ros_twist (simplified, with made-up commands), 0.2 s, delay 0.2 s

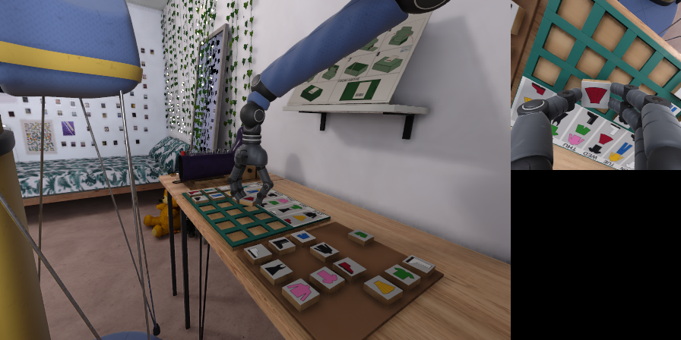R 474 -172 816, 0 0 -100, -32 95 0, 44, tips 0 -34 176, 15 32 178, -15 32 178. Camera -17 -719 1083, 66 71 -23, 74 -68 4

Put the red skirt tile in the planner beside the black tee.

twist: {linear: {x: -0.028, y: 0.197, z: -0.014}, angular: {x: -0.02, y: 0.00, z: -0.65}}
gripper: {position: 0.030}
thumb: {thumb_x: 0.000, thumb_y: 0.000, thumb_z: 0.000}
index: {index_x: 0.000, index_y: 0.000, index_z: 0.000}
middle: {middle_x: 0.000, middle_y: 0.000, middle_z: 0.000}
